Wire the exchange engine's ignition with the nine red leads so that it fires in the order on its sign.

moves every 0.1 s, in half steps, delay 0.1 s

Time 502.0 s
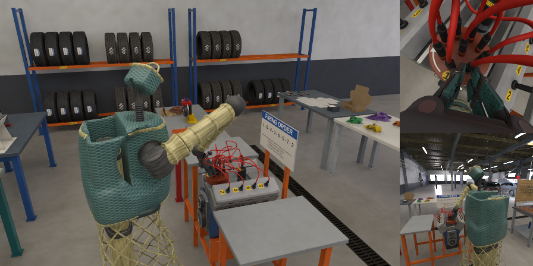C522 R516753705541588523550500413015e543610634

R500488500
hold
hold
R497490500501500499513
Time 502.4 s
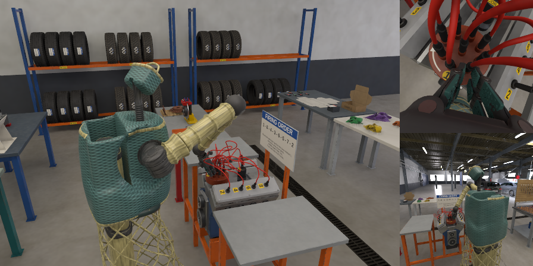C522 R516753705539589523550500413015e543609634

hold
hold
R499498499500500497500
hold
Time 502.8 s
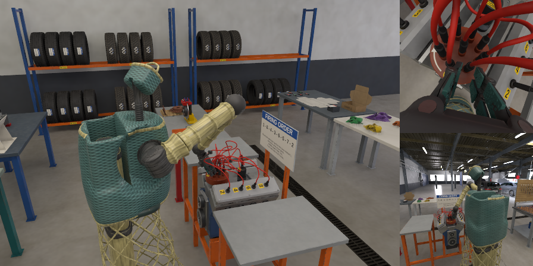C522 R516751705539589523550500413028e543608633

hold
R500500500
hold
hold
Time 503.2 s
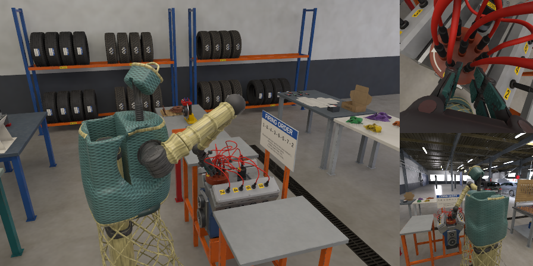C522 R516751705540589523550500413028e543608634

R496490499
R489476494
R479456487e495468483
R471436481
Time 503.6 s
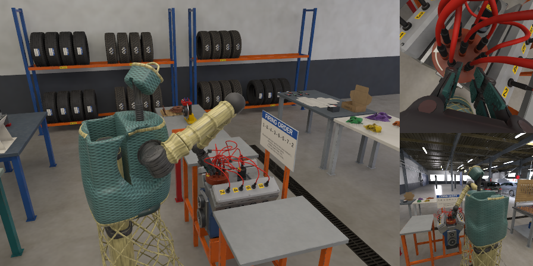C522 R515747704540589523550500413028e542606633

R464416477
R457404472
R452396474e470418454
R454394472e470422449
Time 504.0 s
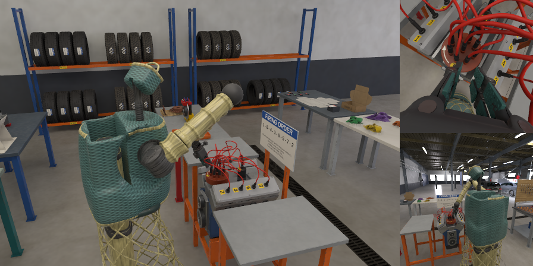C522 R505726698540589523550500414028e536588624

R458392471e470422440
R465392470499500501500e471424433
R478392469497502503500e477432419
R492394466e486442405
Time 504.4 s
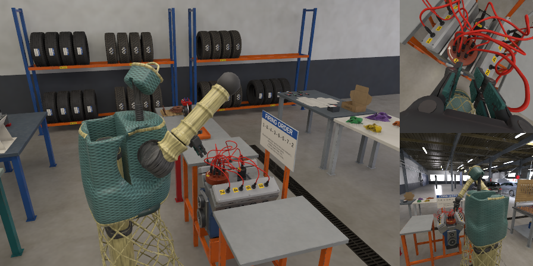C522 R497703692540589523550500413028e530572609

R509404455496500504500
R522418440494500508500
R535436424494500511500
R541452410493500513500
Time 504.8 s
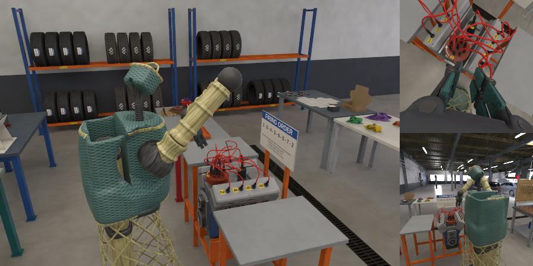C522 R501684679535591521550500414028e532565582

R545466397491502514500
R547472390490502515500
R548478386488500514500
R547484390488500514500
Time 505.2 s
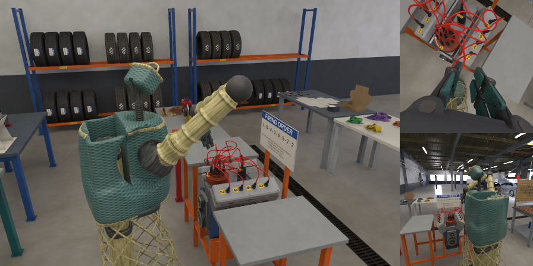C522 R509678660526595516550501413028e537569557

R541490404490502513500
R534496426491502511500
R522500451494500508500
R513502473
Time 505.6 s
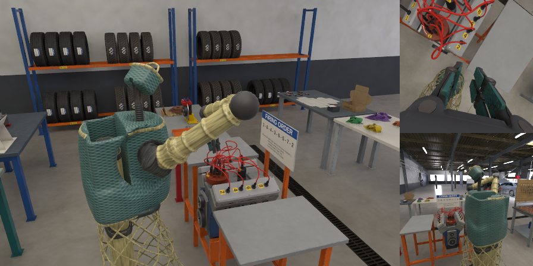C522 R517676640517598511550501414028e539581526

R506502489
hold
R500500500
hold
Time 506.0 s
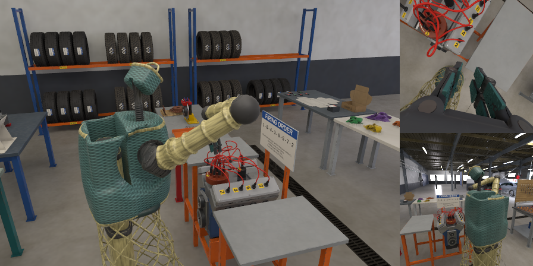C522 R518677638517598510550500414028e539582523

hold
hold
hold
hold
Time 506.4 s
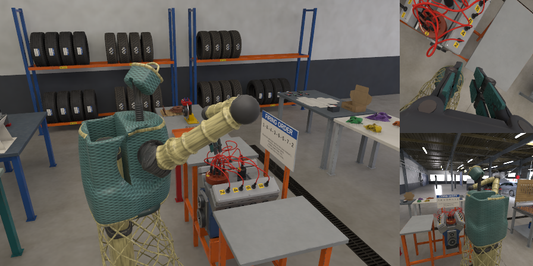C522 R518677638517598510550500414028e539582523

hold
hold
hold
hold
